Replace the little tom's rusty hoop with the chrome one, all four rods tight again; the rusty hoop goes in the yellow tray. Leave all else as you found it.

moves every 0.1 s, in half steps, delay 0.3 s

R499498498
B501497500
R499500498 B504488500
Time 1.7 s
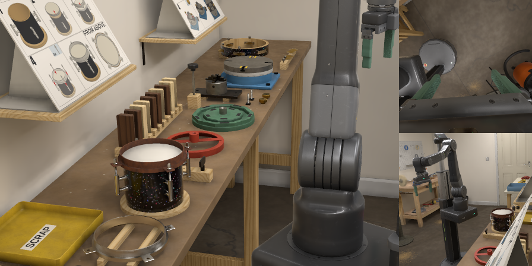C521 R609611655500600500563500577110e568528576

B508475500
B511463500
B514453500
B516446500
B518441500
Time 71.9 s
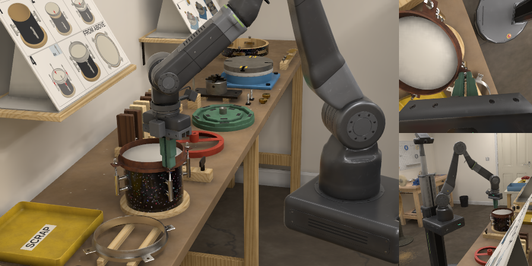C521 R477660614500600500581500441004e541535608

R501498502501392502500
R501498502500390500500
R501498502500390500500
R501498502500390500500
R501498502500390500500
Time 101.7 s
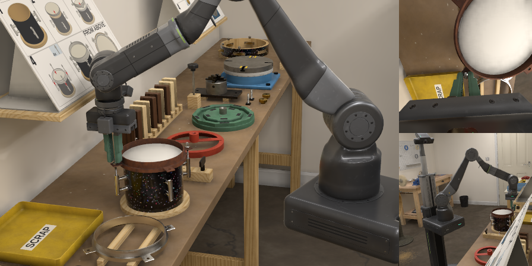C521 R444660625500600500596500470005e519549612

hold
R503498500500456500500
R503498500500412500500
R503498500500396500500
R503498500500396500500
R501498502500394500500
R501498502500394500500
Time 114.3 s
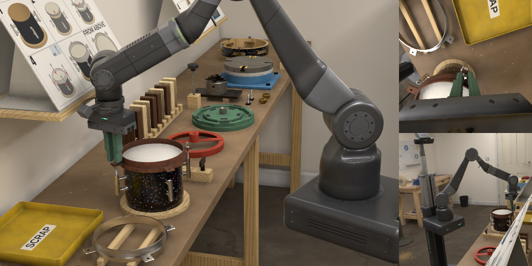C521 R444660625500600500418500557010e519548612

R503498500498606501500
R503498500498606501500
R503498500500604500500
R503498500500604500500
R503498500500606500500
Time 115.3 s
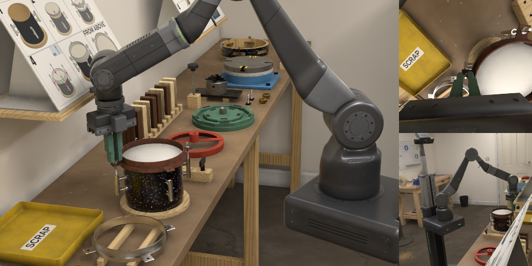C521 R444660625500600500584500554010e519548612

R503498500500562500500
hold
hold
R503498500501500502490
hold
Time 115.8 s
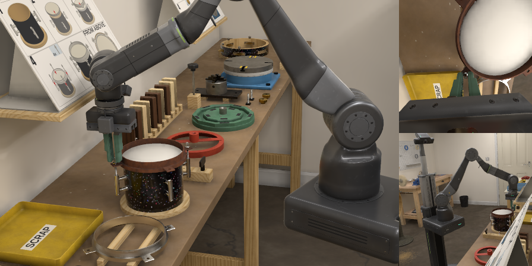C521 R444660625500600500596500472010e519548612

hold
hold
hold
hold
R501500502500492500500
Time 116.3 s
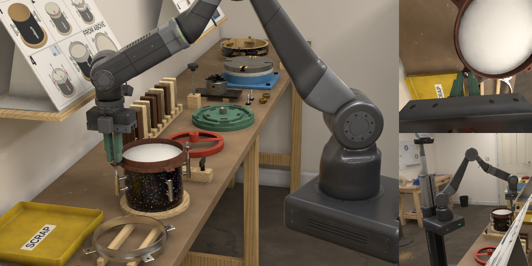C521 R444660625500600500595500470010e519548612

R503498500500456500500
R503498500498418501500
R501498502500398500500
R501498502500394500500
R501498502500394500500
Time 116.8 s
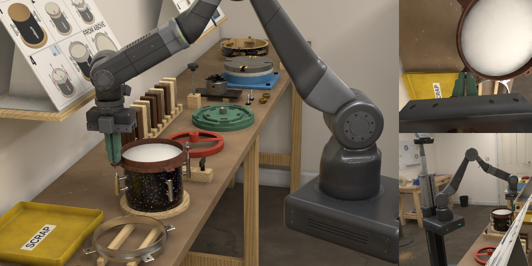C521 R444660625500600500599500483004e519548612

R501498502500396500500
R501498502500396500500
R500498500500394500500
R500498500500394500500
R500498500500394500500
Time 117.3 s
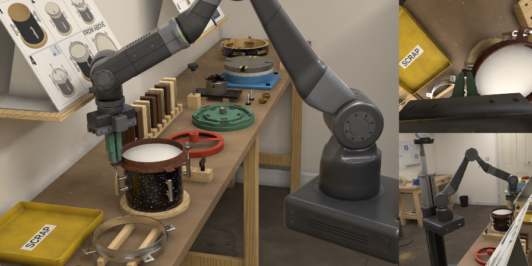C521 R444660625500600500570500571004e519548612

R500498500498394501500
R500498500498394501500
R500498500501394502500
R500498500501394502500
R502498499498394501500
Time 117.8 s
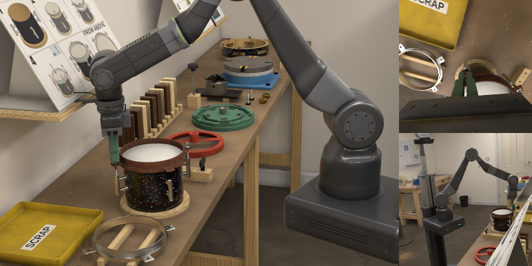C521 R444660625501600500479500598004e519548612

R502498499498402501510
R502498499500438500506
hold
R503500500
hold
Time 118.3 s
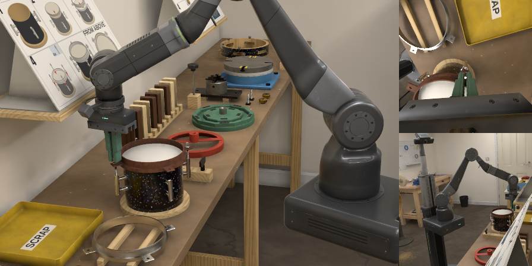C521 R444660625500600500408500539004e519548612

hold
R503498500498506501500
R503498500500542500500
R503498500500582500500
R503498500501602502500
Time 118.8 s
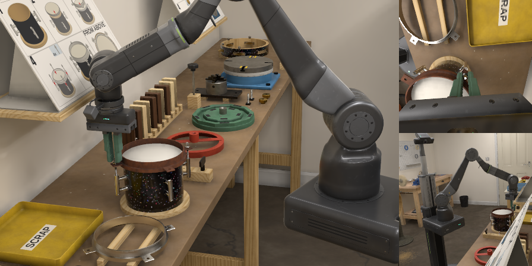C521 R444660625501600500405501530010e519549612

R503498500500606500500
R503498500500606500500
R503498500500606500500
R503498500500606500500
R503498500500606500500
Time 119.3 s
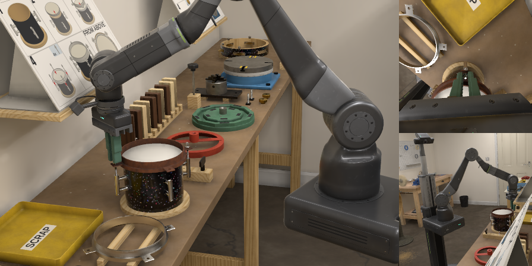C521 R444660625500600500446500584010e519548612

R503498500500606500500
R503498500500606500500
R503498500500606500500
R503498500500604500500
R503498500501604502500
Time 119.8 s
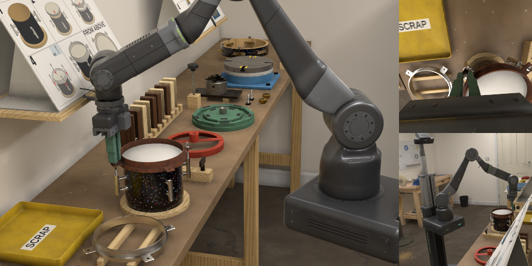C521 R444660625500600500541500591010e519548612

R503498500501606502500
R503498500498606501500
R503498500498598501500
R501498502500562500500
R503498500
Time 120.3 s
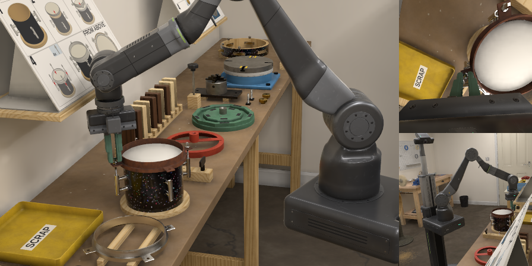C521 R444660625500600500598500517010e519548612

R503498500500504500500
R503498500500500500490
hold
R503498500
hold
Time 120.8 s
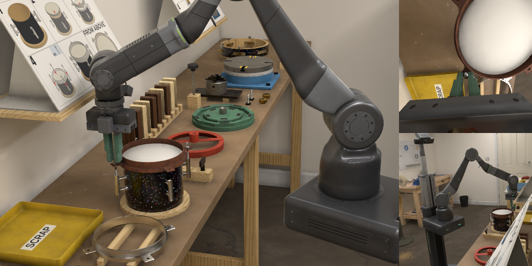C521 R444660625500600500595500470010e519548612

hold
hold
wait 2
R503498500500462503500
R503498500500424503500
R503498500500408500500
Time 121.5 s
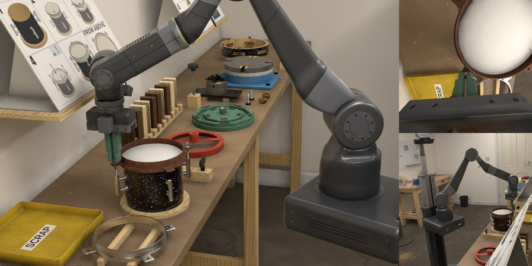C521 R444660625501600500596499471004e519548612

R503498500500406500500
R501498502500406500500
R501498502500406500500
R501498502500406500500
R501498502500406500500
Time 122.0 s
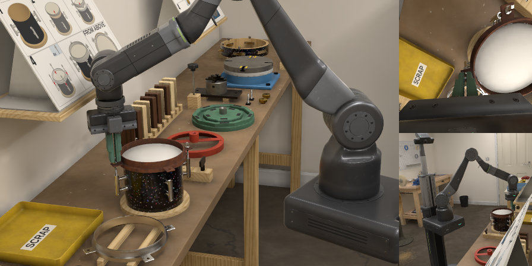C521 R444660625500600500592500540004e519548612

R500498500500406500500
R500498500500408500500
R502498499501408502500
R503498500500412503500
R503494500498444501500
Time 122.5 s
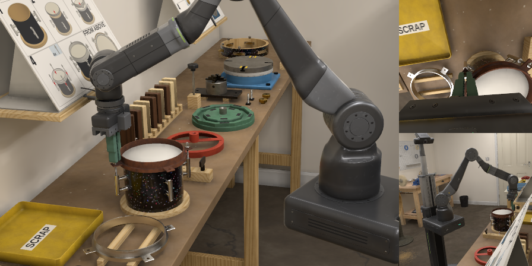C521 R444660625501600500528500596004e519548612

R503490500500480500500
hold
R503496500
hold
hold
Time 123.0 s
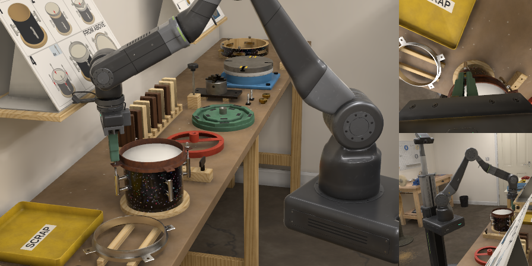C521 R444659625500600500478500598004e519548612

hold
R503484500
R503470500
R503456500
R504448505
R510440521500508500500
R518444543500516500500
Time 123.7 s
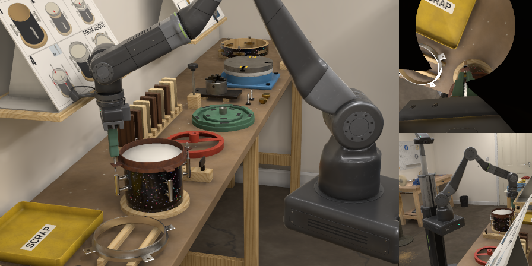C521 R444655625500600500478500598004e521547612

R528466570500518500500
R537488592500518500500
R540498603500518500500
R540498602500518500500
R540498603502520499500
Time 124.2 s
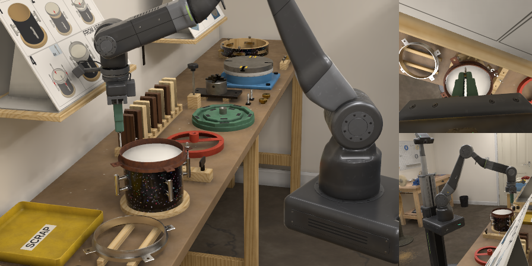C521 R448643636500600500489500599004e528542616

R540498603502520499500
R540498603500518500500
R539504598500518500500
R533530582501520502500
R526560562503520500500
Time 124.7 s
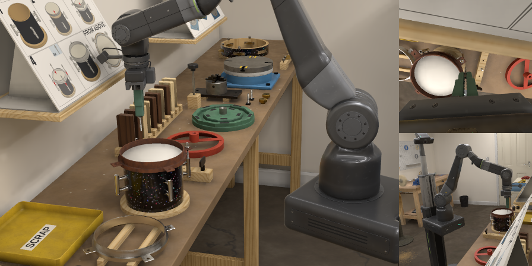C521 R458643664500600499507501600004e532541627

R516584534502518499500
R506592510500516500500
R502586499501512502500
R503570497501510502500
R503550497
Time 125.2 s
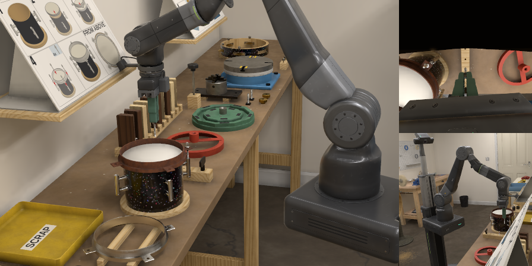C521 R465658680500600499524500597004e529544637

R503532500500502500500
R503520500
R502514499
R502508499
hold
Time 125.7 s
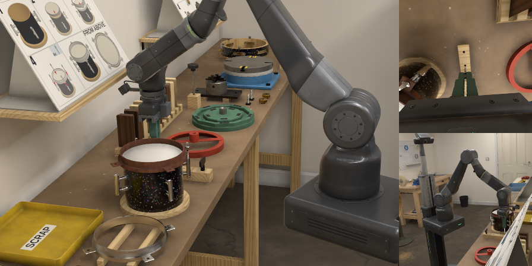C521 R465673680500600500530500595004e521551641

hold
hold
R502502499
R503506497
R503510497
R503510500
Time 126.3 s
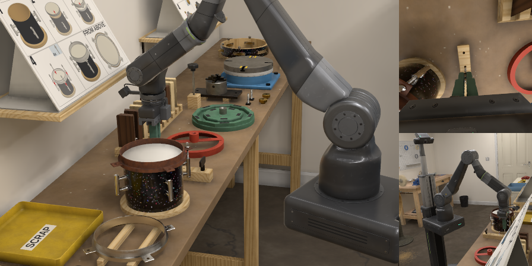C521 R465674680500600500530500596004e520552641

R503510500
R503508500
R502508499
R502510499
R502512499
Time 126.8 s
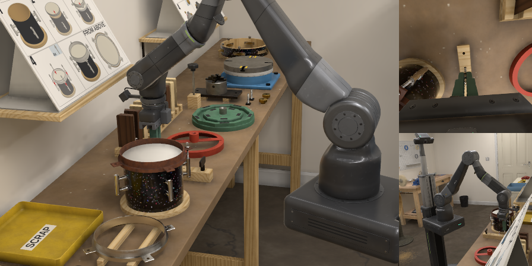C521 R465677680500600500530500596004e518553641

R503510500
R503510500
R503510500
R502510499
R502508499
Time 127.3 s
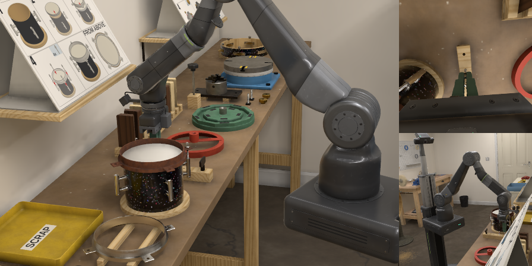C521 R465680680500600500530500596004e517554642

hold
R503500500
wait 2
R502498499500500500510
R502498499500500500506
hold
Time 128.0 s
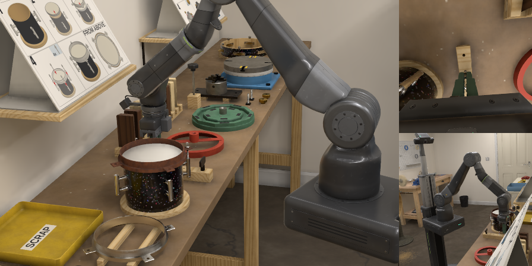C521 R465683680500600500530500596004e516556642

R503500500
hold
hold
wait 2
R502486499
R502472499500498500500
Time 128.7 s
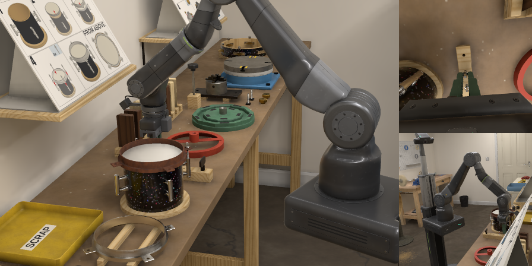C521 R465683680500600500530500596010e516556642

R503448500500488500500
R503430500500476500500
R503418500500468500500
R500416497500466500500
R495422488500466500500
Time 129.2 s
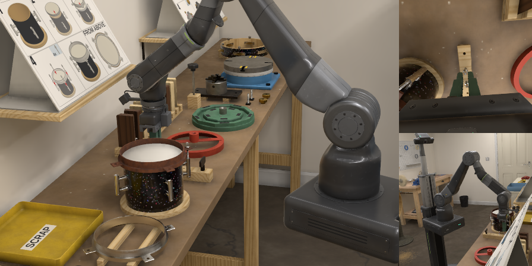C521 R465677680500600500526500597010e518553641

R489434475500468500500
R479450457500468500500
R473464441500466500500
R469476432500468500500
R469484432500470500500
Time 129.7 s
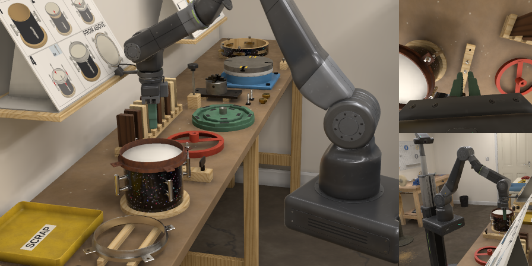C521 R464657677500600500496500600010e528545636

R475494443498476501500
R483504459498484501500
R493512480500492500500
R499514493
R503512500
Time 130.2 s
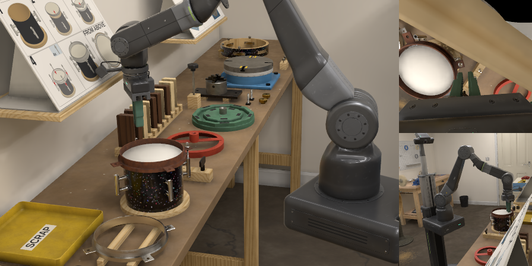C521 R456651661500600500468500595010e527543628

R504510502
hold
hold
hold
R502508499
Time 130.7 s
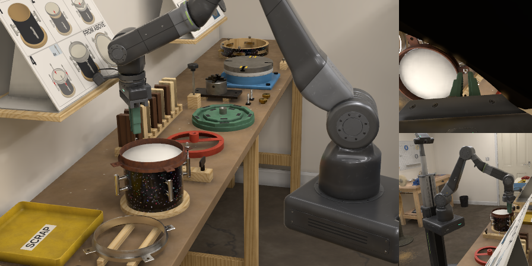C521 R454654658500600500465500594010e525545627

R502518499
R503522500
R503520500
R503516500
R503510500
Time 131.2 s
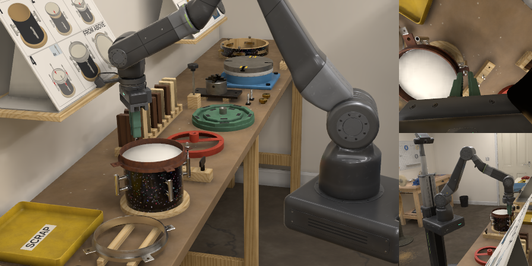C521 R454657658500600500465500594010e524545627

hold
R503500500
R503498500500500500490
hold
hold
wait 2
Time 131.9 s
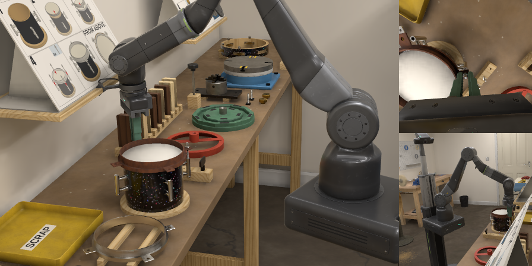C521 R454661658500600500465500594010e522547628

hold
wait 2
R503498500498466501500
R503498500498432501500
R503498500500418500500
R503498500500418500500
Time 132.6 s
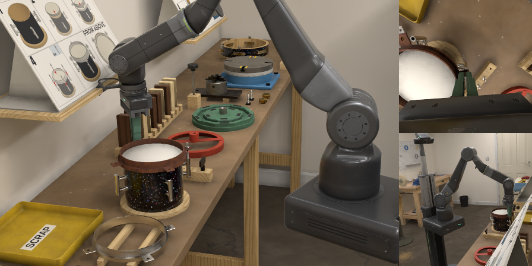C521 R454661658500600500463500593004e522547628

R503498500500420500500
R503498500500424500510
R503498500500452500506
R503498500500482500500
hold
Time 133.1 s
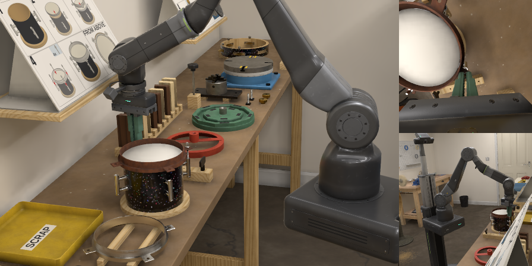C521 R454661658500600500410500543004e522547628

hold
hold
R502500499500508500500
R502500499500544500500
R503498500501584502500
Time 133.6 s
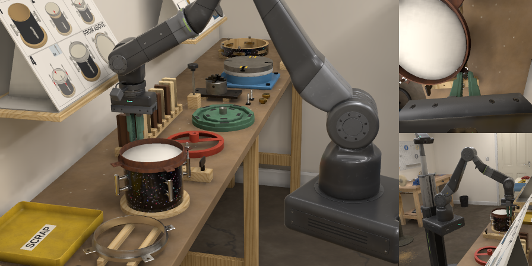C521 R454661658501600500404501529010e522547628

R503498500501602502500
R503498500500604500500
R503498500500606500500
R503498500500606500500
R503498500498606501500
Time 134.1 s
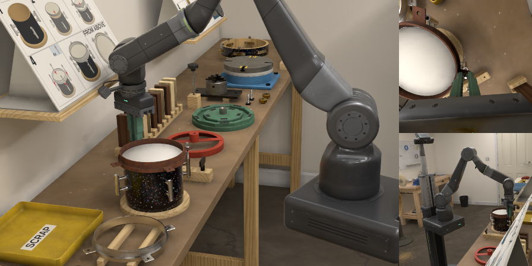C521 R454661658500600500438500579010e522547628

R501498502498606501500
R503498500500606500500
R503498500500606500500
R503498500500606500500
R503498500500606500500
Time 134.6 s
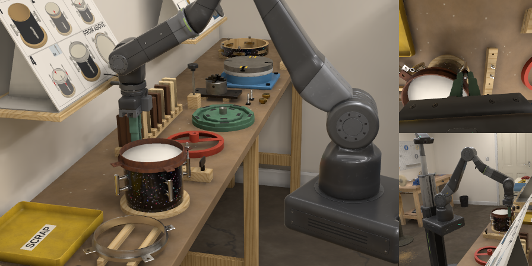C521 R454661659500600500531500595010e522547628

R502500499500604500500
R502500499500604500500
R503498500500606500500
R503498500500598500500
R503498500500562500500
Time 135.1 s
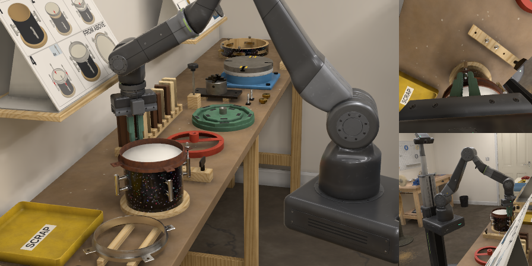C521 R454661658500600500596500527010e522547628

hold
R503498500501504502500
R503498500501500502490
hold
hold
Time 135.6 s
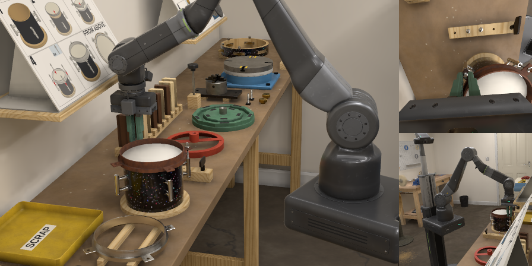C521 R454661658500600500596500470010e522547628

hold
hold
hold
R503498500500492500500
R503498500500456500500
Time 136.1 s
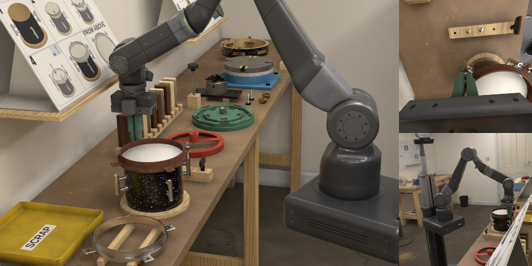C521 R454661658500600501596500470004e522547628

R503498500500418500500
R503498500500400500500
R503498500500396500500
R503498500500394500500
R501498502500394500500
R501498502500394500500
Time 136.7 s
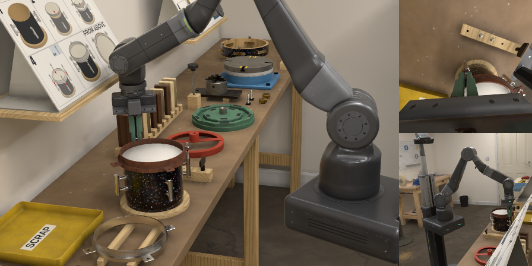C521 R454661658500600500598500520004e522547628

R501498502500394500500
R503498500500394500500
R502498499500394500500
R502498499500394500500
R502498499500394500500
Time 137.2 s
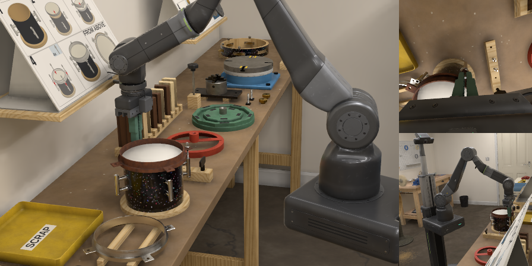C521 R454661658500600500537500593004e522547628

R503498500500394500500
R503498500500396500500
R503498500500396500500
R503498500500402500510
R502498499501438502506
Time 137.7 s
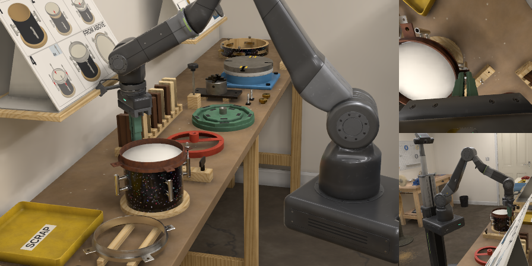C521 R454661658500600500443501582004e522547628

R502498499501476502500
R502498499500496500500
R503498500500508500500
R503498500500544500500
R503498500500584500500
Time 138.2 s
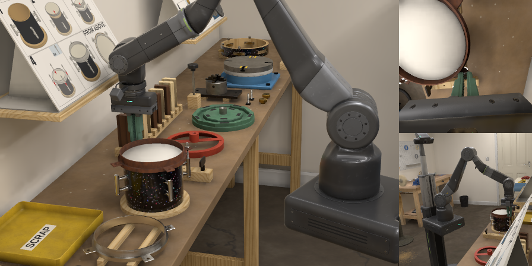C521 R454661658500600500404500529010e522547628

R503498500500602500500
R503500500500606500500
R503498500500606500500
R503498500500606500500
R503498500500606500500
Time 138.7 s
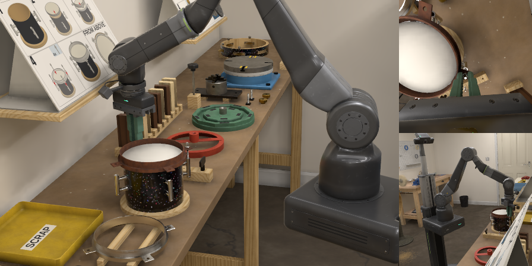C521 R454660658500600500431500572010e522547628

R503498500500604500500
R503498500500604500500
R503498500501606502500
R503498500501606502500
R503498500498606501500
